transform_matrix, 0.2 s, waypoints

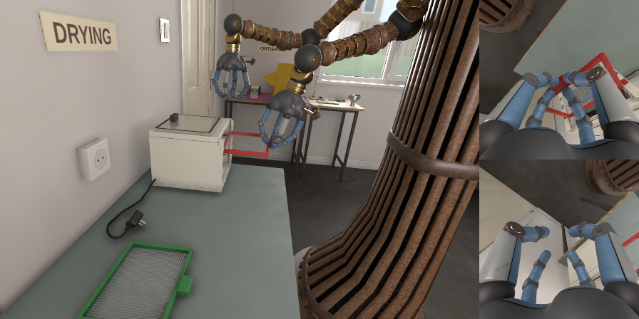R 653 -177 252, 0 0 -100, 0 100 0, 60, tips 0 -39 179, 40 0 179, 0 40 179, -40 0 179. L 409 124 159, 26 3 -97, -14 99 0, 33, tips 0 25 177, 14 0 176, -1 -27 178, -23 0 177. Base. Camera 332 1003 450, 20 -90 -39, -97 -24 6
right matrix: -1.000 0.000 -0.002 0.653 0.000 1.000 0.002 -0.177 0.002 0.002 -1.000 0.252; gripper: 0.060; thumb: 0.000 -0.039 0.179; index: 0.040 0.000 0.179; middle: 0.000 0.040 0.179; ring: -0.040 0.000 0.179
left matrix: -0.957 -0.137 0.255 0.409 -0.133 0.991 0.034 0.124 -0.257 -0.002 -0.966 0.159; gripper: 0.033; thumb: 0.000 0.025 0.177; index: 0.014 0.000 0.176; middle: -0.001 -0.027 0.178; ring: -0.023 0.000 0.177
base: 0.000 0.000 0.000

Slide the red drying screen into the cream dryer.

right matrix: -1.000 0.000 -0.002 0.653 0.000 1.000 0.001 -0.177 0.002 0.001 -1.000 0.252
left matrix: -0.956 -0.135 0.260 0.429 -0.132 0.991 0.032 0.127 -0.262 -0.004 -0.965 0.158; gripper: 0.018; thumb: 0.000 -0.007 0.155; index: -0.024 0.001 0.147; middle: 0.007 0.019 0.141; ring: 0.015 -0.002 0.148
